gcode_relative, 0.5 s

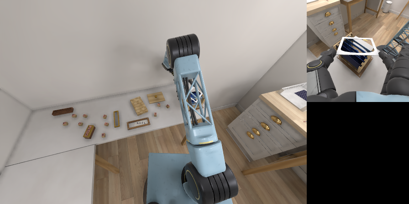R 688 -80 165, -50 -67 -54, -80 60 1, 128, tips 0 -77 176, 30 122 160, 0 74 178, -30 121 160. Camera 16 205 825, 63 2 -78, 3 -100 0

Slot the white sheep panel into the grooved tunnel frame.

G91 G1 X0.3 Y0.3 Z18.0 A0.0 B0.0 C0.0 S124.8
